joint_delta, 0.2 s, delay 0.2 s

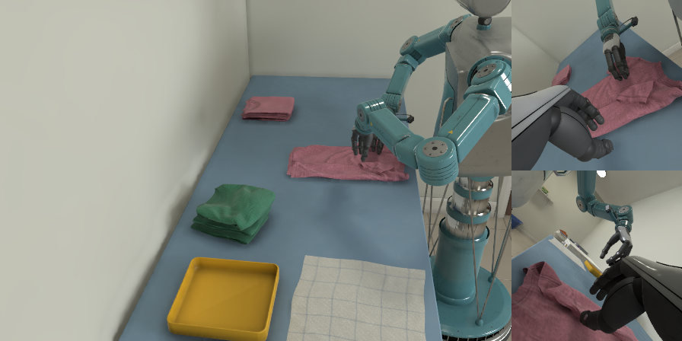R joints 50 55 -95 117 44 6 1, 328 -42 62, 17 57 -80, 24 77 59, 30, tips 15 24 124, 21 69 125, 4 69 125. L joints 59 56 -64 124 76 -59 -11, 390 139 141, 0 0 -100, -31 95 0, 27, tips 15 -26 125, 21 -67 125, 4 -68 125. Torso joints 327. Base. Camera 429 1620 966, 17 -84 -52, -98 -18 -4

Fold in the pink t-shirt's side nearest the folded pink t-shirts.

R621581475571556385549501t500500500i500500500m500500500 L500500500500500500500499t500500500i500500500m500500500
